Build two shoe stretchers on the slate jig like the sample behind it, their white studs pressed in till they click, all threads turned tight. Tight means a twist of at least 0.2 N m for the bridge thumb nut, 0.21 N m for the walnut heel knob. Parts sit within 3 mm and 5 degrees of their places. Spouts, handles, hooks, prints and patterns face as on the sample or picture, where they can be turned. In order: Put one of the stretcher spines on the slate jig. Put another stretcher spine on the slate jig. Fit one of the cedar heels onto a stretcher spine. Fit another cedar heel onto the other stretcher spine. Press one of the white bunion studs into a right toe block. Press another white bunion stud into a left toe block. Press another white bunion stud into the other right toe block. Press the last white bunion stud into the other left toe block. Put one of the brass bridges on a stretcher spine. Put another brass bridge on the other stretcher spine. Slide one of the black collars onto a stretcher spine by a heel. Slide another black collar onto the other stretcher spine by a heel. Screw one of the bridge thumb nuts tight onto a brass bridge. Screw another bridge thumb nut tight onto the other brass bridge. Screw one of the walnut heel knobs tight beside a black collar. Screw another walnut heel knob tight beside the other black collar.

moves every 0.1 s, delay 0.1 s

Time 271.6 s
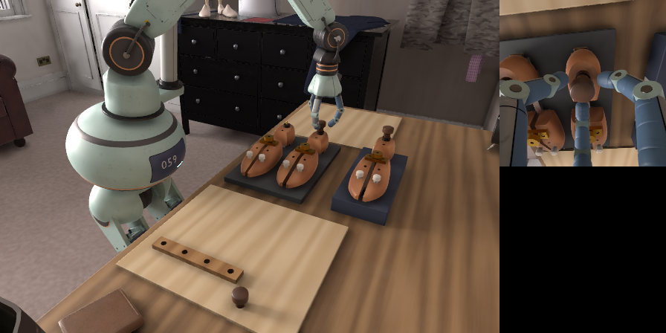C530 R554608506500600500552500414039t500473647i524514647m476513646e493484493

R500500500500445500500
R500500499500446500500
R499500499500446500500
R499500500500447500500
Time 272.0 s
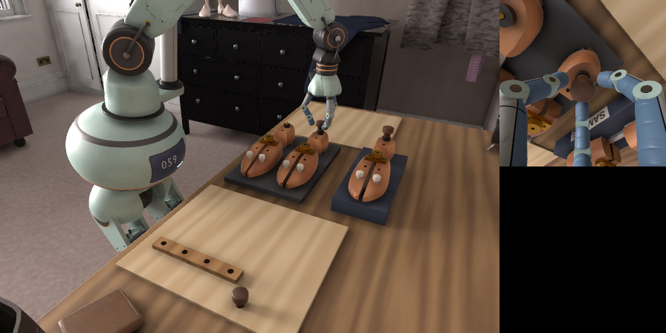C530 R554608506500600500598500481039t500473647i524514647m476513646e493484493

R500500500500446500500
R501500499500445500500
R501500499499445500500
R500500500499446500500
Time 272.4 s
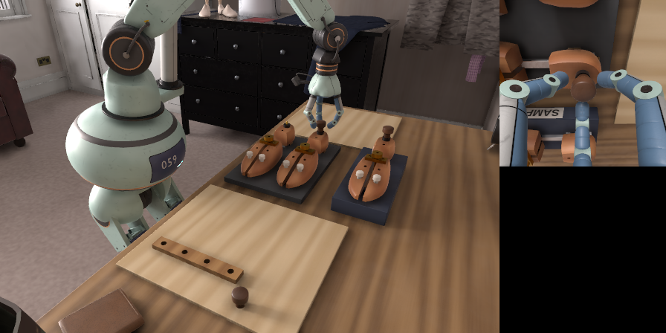C530 R554608506500600500581500559039t500473647i524514647m476513646e493484492

R500500500500446500500
R500500500500445500500
R501500500500446500500
R501500500500447500500
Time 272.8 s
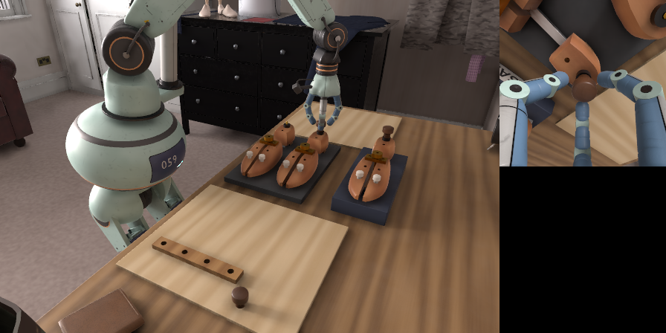C530 R554608506500600500510500600039t500473647i524514647m476513646e493484493

R500500500500446500500
R500500500500445500500
R500500501500446500500
R501500501500446500500
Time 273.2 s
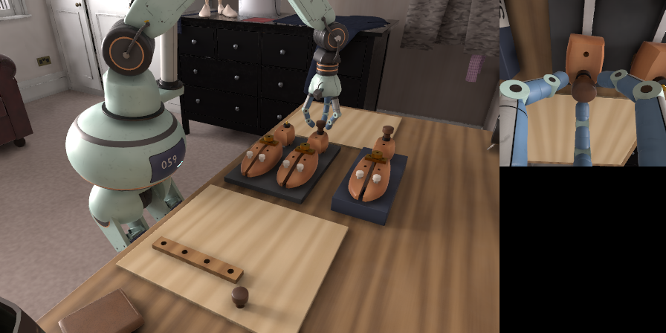C530 R554608506500600500433500575039t500473647i524514647m476513646e493484492

R501500500500446500500
R500500500500450500500
R500500500500469499500
R500500500500490499500
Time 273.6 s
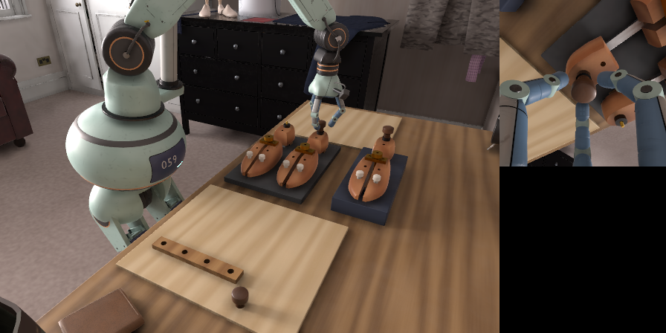C530 R554608506500600500400500504039t500473647i524514647m476513646e493484493

hold
hold
Rt500512500i489494500m510495500
hold
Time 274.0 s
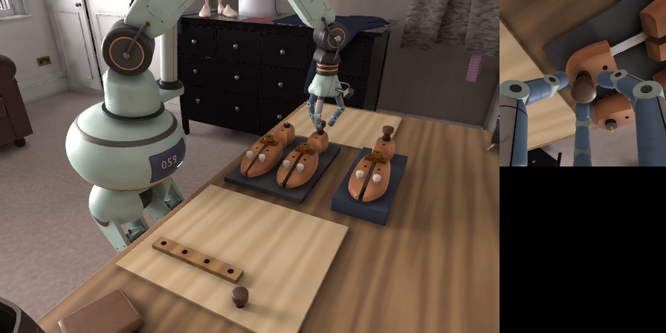C530 R554608506501600500400501495038t500473647i523514647m476513646e493484493

Rt500505500i498498499m505498500
Rt500501498i496497496m504498497
R500500500t500504496i491495494m509495495
Rt500507496i489494494m511494494
